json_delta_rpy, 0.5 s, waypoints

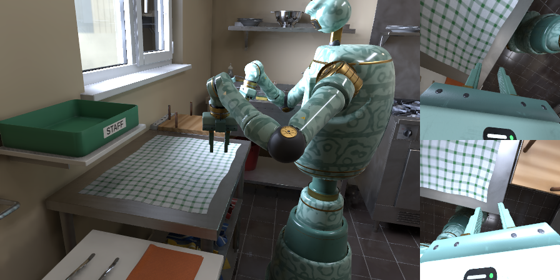R 405 -255 1041, 23 12 -97, 43 -90 -1, 36. L 398 298 1045, 2 -9 -100, -96 -26 1, 37. Base. Camera 206 1220 1413, 22 -91 -34, -97 -24 3

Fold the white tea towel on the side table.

{"right": {"position": {"x": 0.1, "y": 0.4, "z": 0.1}}, "left": {"position": {"x": 0.2, "y": 0.2, "z": -0.1}}, "base": {"forward": 1.7, "left": 76.6, "turn_left": 0.0}}
